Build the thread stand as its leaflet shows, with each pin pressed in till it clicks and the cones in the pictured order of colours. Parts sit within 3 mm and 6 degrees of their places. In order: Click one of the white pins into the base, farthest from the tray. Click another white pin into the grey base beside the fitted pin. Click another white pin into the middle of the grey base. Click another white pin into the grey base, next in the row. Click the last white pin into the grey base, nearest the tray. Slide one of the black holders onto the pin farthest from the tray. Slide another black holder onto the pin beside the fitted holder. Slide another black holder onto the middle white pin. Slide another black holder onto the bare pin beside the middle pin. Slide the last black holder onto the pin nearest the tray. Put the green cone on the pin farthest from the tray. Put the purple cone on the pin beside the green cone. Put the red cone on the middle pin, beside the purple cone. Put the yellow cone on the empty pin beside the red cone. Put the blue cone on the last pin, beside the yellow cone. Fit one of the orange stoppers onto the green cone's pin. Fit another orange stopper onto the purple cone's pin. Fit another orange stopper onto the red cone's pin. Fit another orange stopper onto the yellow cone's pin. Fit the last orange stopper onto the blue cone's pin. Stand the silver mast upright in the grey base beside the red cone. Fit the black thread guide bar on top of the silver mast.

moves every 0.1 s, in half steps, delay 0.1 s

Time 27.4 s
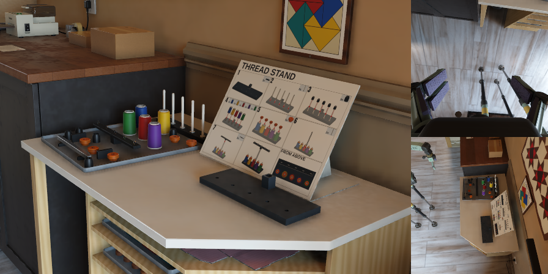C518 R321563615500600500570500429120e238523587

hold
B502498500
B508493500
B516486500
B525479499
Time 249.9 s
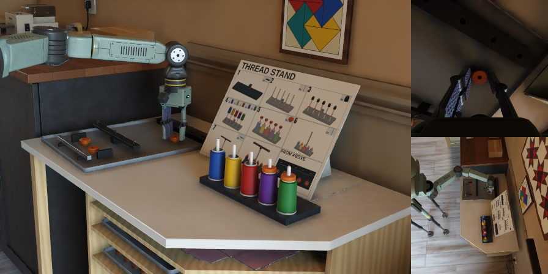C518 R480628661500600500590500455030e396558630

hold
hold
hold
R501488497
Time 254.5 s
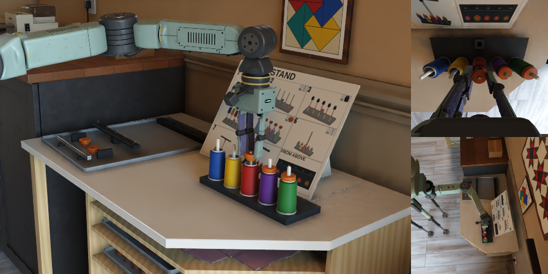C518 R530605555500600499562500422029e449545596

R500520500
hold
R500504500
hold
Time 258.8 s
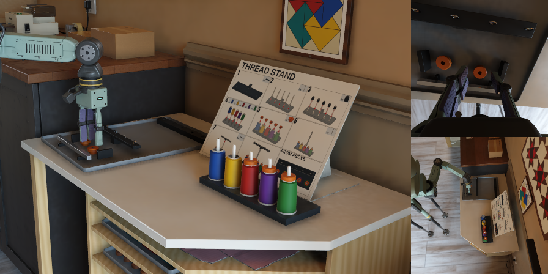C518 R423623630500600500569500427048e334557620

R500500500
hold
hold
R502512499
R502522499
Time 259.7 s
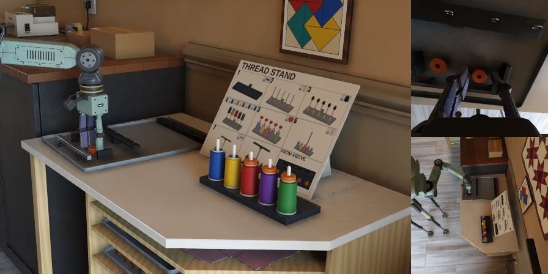C518 R424628630500600500569500427048e334560620

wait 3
R500500500500500500460
R500500500500500500460
R500500500500500500460
R500500500500500500460
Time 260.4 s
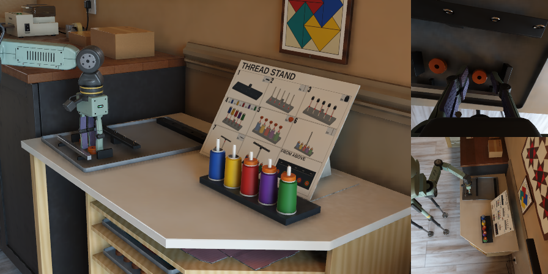C518 R424628630500600500569500427041e334560620

R500500500500500500463
hold
hold
hold
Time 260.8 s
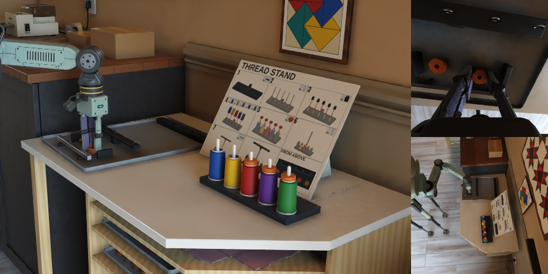C518 R424628630500600500569500427030e334560620

R502486499
R504462498
R516440491
R536426477
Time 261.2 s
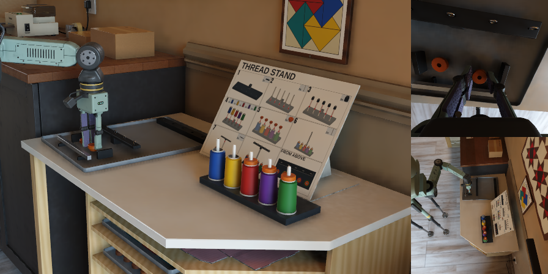C518 R424622630500600501569500427030e335556621

R558430463498502501500
R573442452
R581454446500502500500
R588462443500502500500
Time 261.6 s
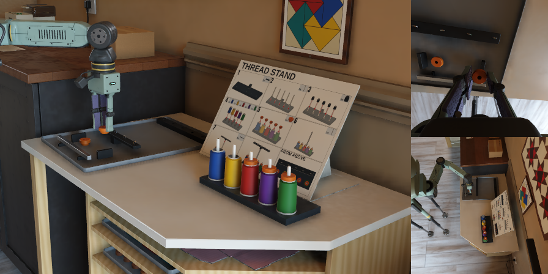C518 R438608621500600500568500427030e351548627

R590468442499504498500
R592470441e601488516
R588470443499502498500e603490509
R588470443500502500500
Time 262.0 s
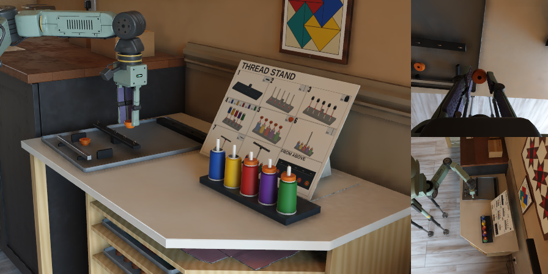C518 R458600608500600500566500425030e374544631

R588470443500502500500
R588468443499504498500
R588468443
R588468443499502498500
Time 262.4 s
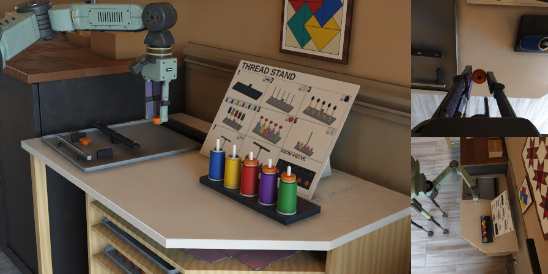C518 R478593596499600500565500424030e397539628

R588470443
R588470443501504497500
R588470443
R590468442
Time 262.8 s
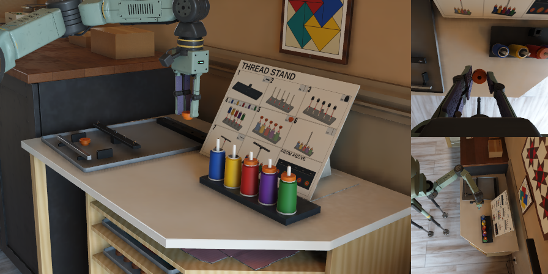C518 R498587583499600500563500423030e419535619

R587472446499502498500
R584480447
R570500456502502499500
R553524467
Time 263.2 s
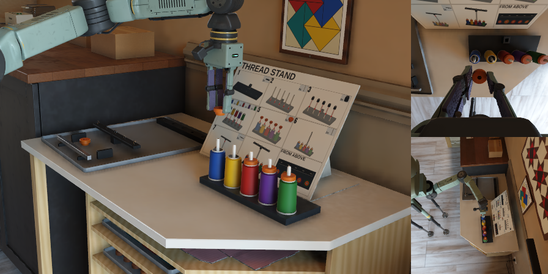C518 R516581571499600499562500422030e437534606

R529538482
R511538495
R501528502
R499512503
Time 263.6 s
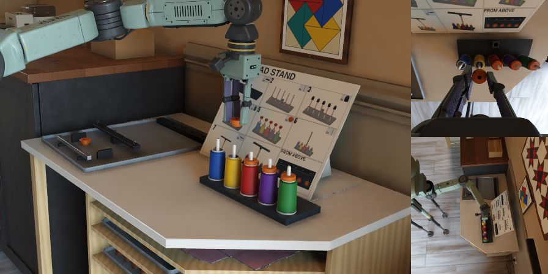C518 R522589567500600500562500422030e440537604

hold
hold
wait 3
R497518499
R495536498
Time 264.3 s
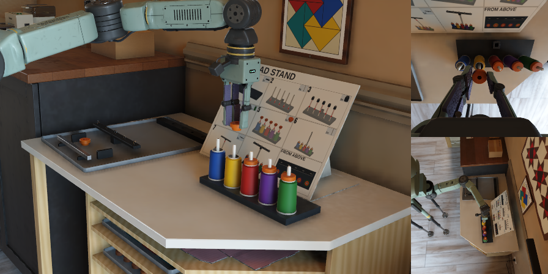C518 R522590567500600500562500422030e440538604

R495538498
R497530497
R497526499
R500526500
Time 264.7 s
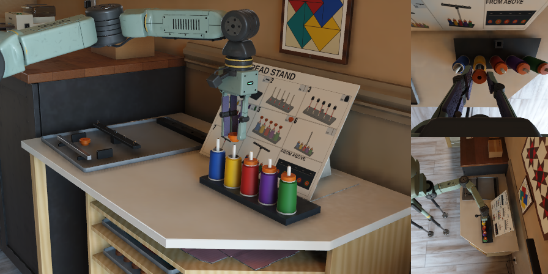C518 R521597567500600500562500422030e440541606

R500526500
R499524498
R499522498
R500524500
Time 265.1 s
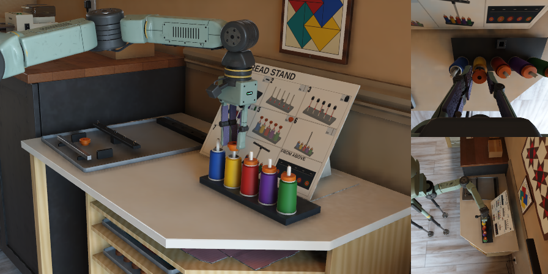C518 R521603567500600500562500422030e440544606

R500524500
R500520500
R500512500
hold
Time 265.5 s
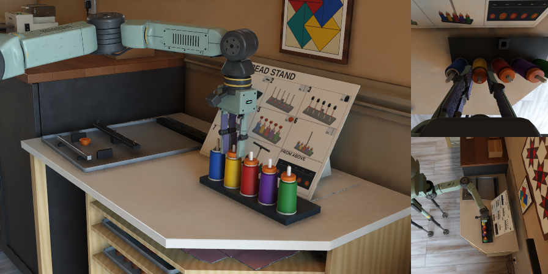C518 R521608567500600500562500422030e440546606

hold
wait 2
R500500500500500500518
hold
hold
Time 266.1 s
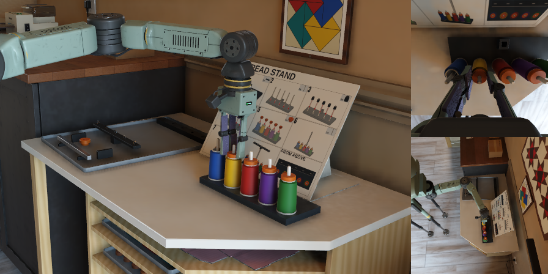C518 R521608567500600500562500422035e440546606

hold
hold
hold
R500488500
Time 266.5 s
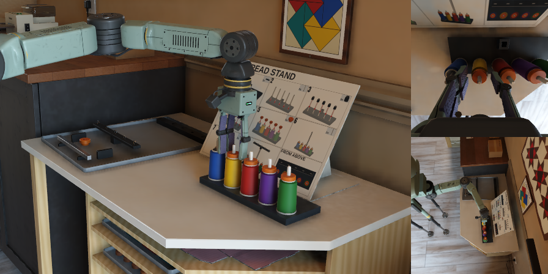C518 R521608567500600500562500422048e440546606

R498466501
R490444507500498500500
R476428520500494500500
R456434535500490500500
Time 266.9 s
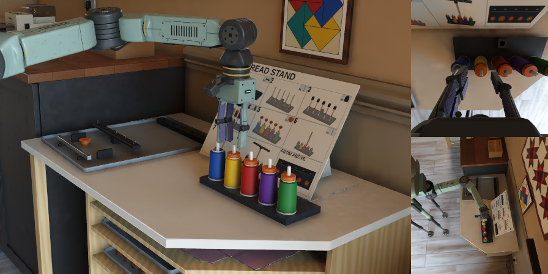C518 R518596569500600500564500423048e437540608

R438456547500486500500
R427480557498480501500
R421500564498476501500
R416512566501472502500
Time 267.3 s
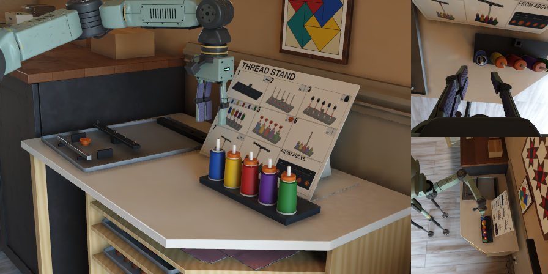C518 R503591581501600500574499433048e421537619

R415520564501470502500
R417522564499470503500
R418522563498472501500
R420522562498472501500
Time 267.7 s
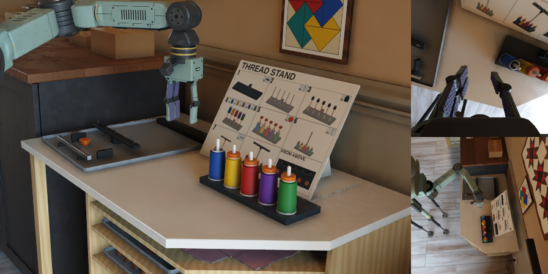C518 R485595595501600500587499451048e400538627

R419522565499472503500
R417524565501470502500
R418522563501470502500
R417520564501472502500
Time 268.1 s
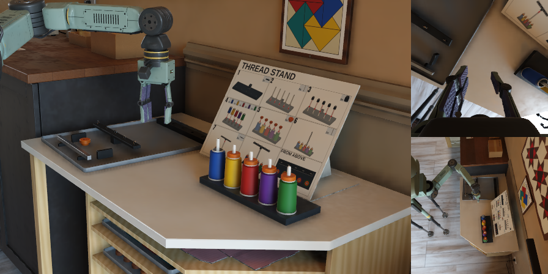C518 R466600609501600500596499472048e378540630

R418520563501472502500
R418522563500472500500
R420522562498472501500
R418522563499472503500
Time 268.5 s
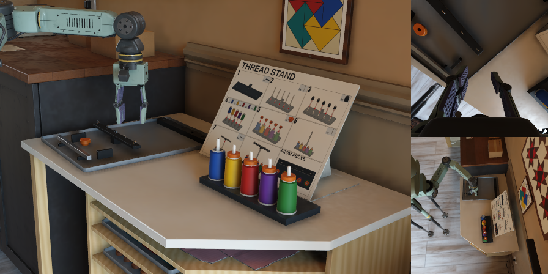C518 R448605622501600500600499493048e358542628

R418520563501472502500
R418520563501472502500
R420520562500474500500
R421524564500478500500
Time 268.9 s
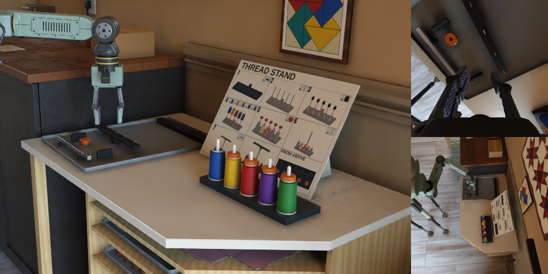C518 R430609636500600500599500514048e340544623

R426528559501484502500e443524475
R437538550501490502500e458524479
R456546533501494502500e472524486
R474546520e483520492
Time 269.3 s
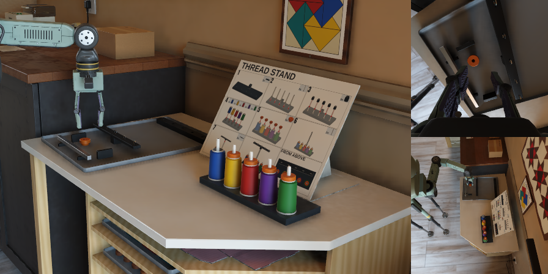C518 R416617647500600499597500523048e331550618

R489538509
R498526501502500499500
hold
hold
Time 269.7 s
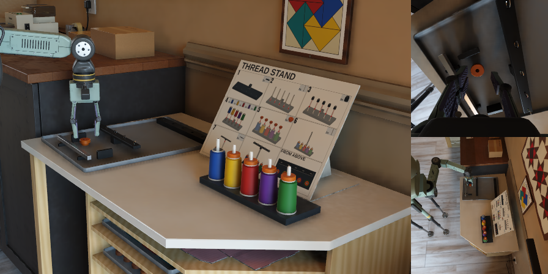C518 R415623648500600500597500523048e330552618

hold
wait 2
R496510506
R491520510
R493524508
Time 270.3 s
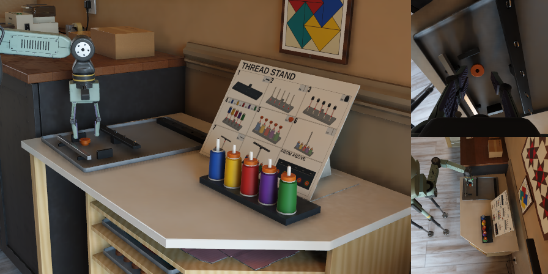C518 R414625649500600500597500523048e330553618

R497520503
R500512500
hold
hold
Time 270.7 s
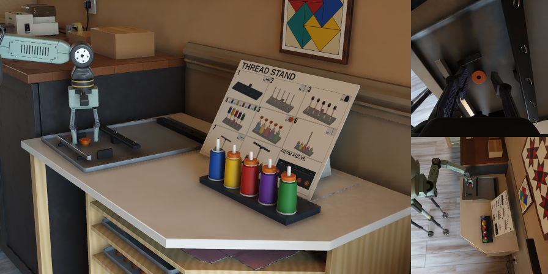C518 R414628649500600500597500523048e330555618

hold
hold
R500500500500500500460
R500500500500500500460
R500500500500500500460
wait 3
R500500500500500500460
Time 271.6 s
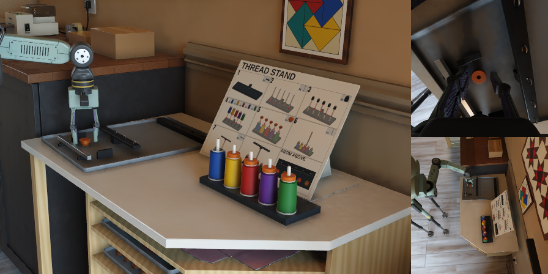C518 R414628649500600500597500523039e330555618

R500500500500500500461
hold
hold
hold
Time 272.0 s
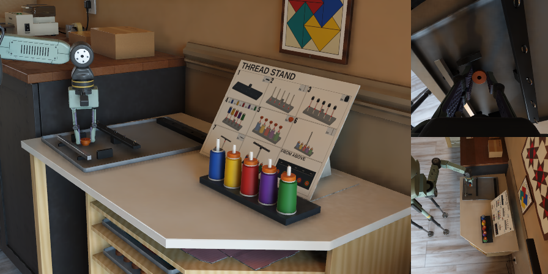C518 R414628649500600500597500523029e330555618

hold
R502488499
R505466498
R519450485
